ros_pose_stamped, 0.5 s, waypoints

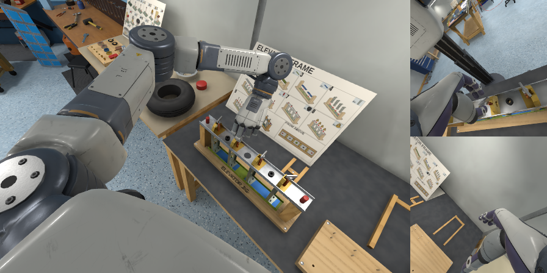R 392 -471 556, 0 0 -100, 100 0 0, 96, tips 15 -12 123, 21 106 124, 4 106 125, -13 107 122, -28 104 102. L 496 154 239, 1 1 -100, 100 0 1, 22, tips 15 -28 124, 24 -65 125, 6 -65 125, -10 -40 65, -22 -40 57. Base. Camera 113 41 705, 51 34 -79, 56 -83 0
right_pose: {position: {x: 0.3918, y: -0.4708, z: 0.5564}, orientation: {x: -0.708, y: -0.707, z: 0.000, w: 0.001}}
right_gripper: {position: 0.0960}
right_thumb: {thumb_x: 0.0150, thumb_y: -0.0120, thumb_z: 0.1231}
right_index: {index_x: 0.0211, index_y: 0.1057, index_z: 0.1242}
right_middle: {middle_x: 0.0040, middle_y: 0.1063, middle_z: 0.1253}
right_ring: {ring_x: -0.0125, ring_y: 0.1067, ring_z: 0.1216}
right_little: {little_x: -0.0281, little_y: 0.1044, little_z: 0.1022}
left_pose: {position: {x: 0.4959, y: 0.1538, z: 0.2390}, orientation: {x: 0.706, y: 0.708, z: 0.004, w: 0.001}}
left_gripper: {position: 0.0221}
left_thumb: {thumb_x: 0.0153, thumb_y: -0.0280, thumb_z: 0.1242}
left_index: {index_x: 0.0236, index_y: -0.0653, index_z: 0.1253}
left_middle: {middle_x: 0.0059, middle_y: -0.0650, middle_z: 0.1249}
left_ring: {ring_x: -0.0099, ring_y: -0.0400, ring_z: 0.0648}
left_little: {little_x: -0.0219, little_y: -0.0402, little_z: 0.0570}
base: {forward: 0.0000, left: 0.0000, turn_left: 0.000}

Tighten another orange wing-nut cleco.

right_pose: {position: {x: 0.3916, y: -0.4697, z: 0.5564}, orientation: {x: -0.707, y: -0.707, z: 0.000, w: 0.000}}
left_pose: {position: {x: 0.4956, y: 0.1551, z: 0.2404}, orientation: {x: 0.240, y: 0.971, z: 0.004, w: 0.000}}
left_gripper: {position: 0.0219}
left_thumb: {thumb_x: 0.0155, thumb_y: -0.0279, thumb_z: 0.1243}
left_index: {index_x: 0.0236, index_y: -0.0652, index_z: 0.1253}
left_middle: {middle_x: 0.0059, middle_y: -0.0646, middle_z: 0.1249}
left_ring: {ring_x: -0.0099, ring_y: -0.0402, ring_z: 0.0657}
left_little: {little_x: -0.0210, little_y: -0.0391, little_z: 0.0595}
base: {forward: 0.0000, left: 0.0001, turn_left: 0.000}
